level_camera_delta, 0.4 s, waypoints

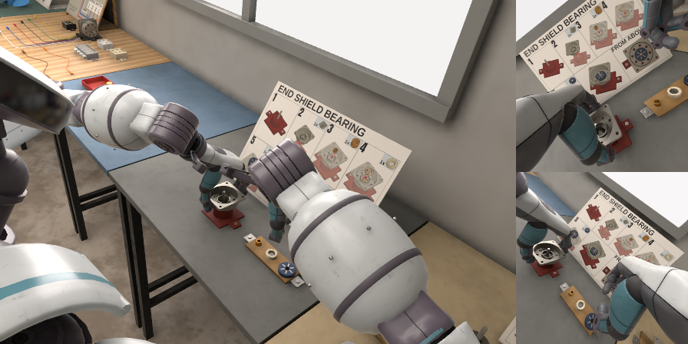R 106 575 622, 0 100 1, 48 -1 88, 10, tips 24 37 133, 26 80 135, 8 55 93. L -32 637 786, 1 100 1, -78 1 -62, 68, tips 22 -14 153, 30 -103 154, 5 -102 154. Base. Camera 1488, 5 57 82, 100 -9 0

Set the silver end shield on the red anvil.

R500500500500500500501t500500500i500500500m500500500 L500501500500500500508t500505500i500495500m500495500 B500500500
